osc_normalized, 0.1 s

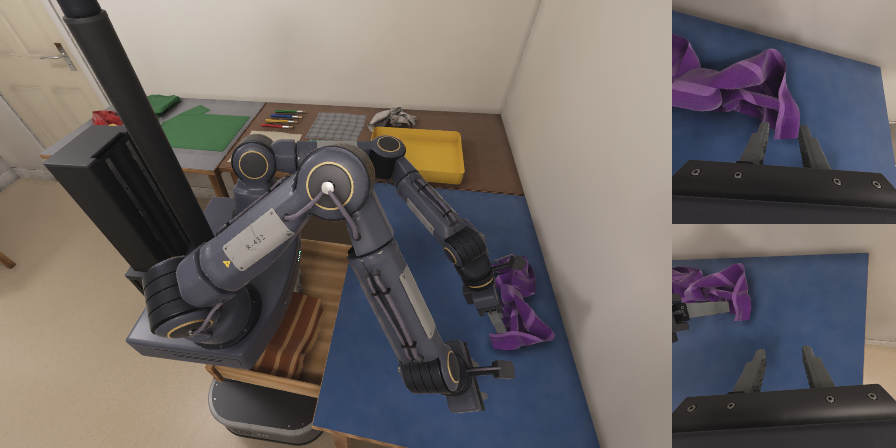R 595 -202 910, 55 24 -80, 19 -97 -17, 45. L 685 -39 860, 50 -32 -80, -13 -95 29, 36. Base. Camera 381 -445 1589, -13 68 -72, 99 14 -5

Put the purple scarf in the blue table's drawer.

[0.000, 0.000, 0.000, 0.000, 0.000, 0.000, 0.19, 0.017, -0.014, -0.026, 0.028, -0.025, -0.005, 0.34, 0.000, 0.000, 0.000]
